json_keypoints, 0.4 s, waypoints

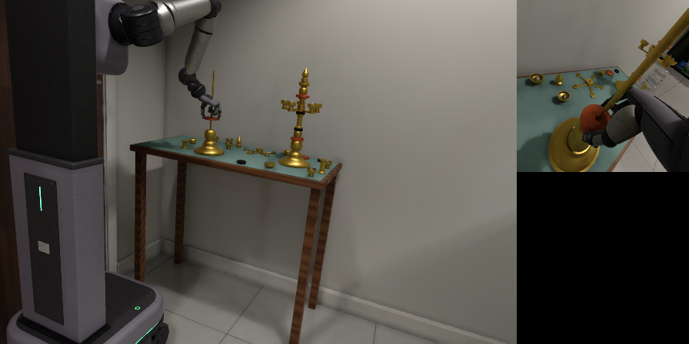R 508 -155 920, 33 15 -93, 41 -91 0, 33, tips 12 8 104, 12 69 106, 5 38 52, -8 36 47. Base. Camera -802 -899 1089, 90 35 -25, 38 -92 10
{"arm": {"points": [468.7, -172.9, 1031.5, 497.3, -130.6, 919.6, 519.5, -179.2, 919.7], "thumb": [12.3, 7.7, 104.4], "index": [12.3, 69.2, 105.5], "middle": [5.2, 38.1, 52.5], "ring": [-8.2, 36.1, 46.9]}, "base": [0.0, 0.0, 0.000]}

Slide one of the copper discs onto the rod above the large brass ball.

{"arm": {"points": [467.4, -172.7, 989.2, 495.4, -128.4, 877.4, 519.2, -180.6, 877.5], "thumb": [12.0, 4.3, 104.4], "index": [12.0, 72.4, 105.4], "middle": [5.2, 37.4, 53.3], "ring": [-8.2, 36.2, 46.8]}, "base": [-0.2, -0.2, 0.000]}
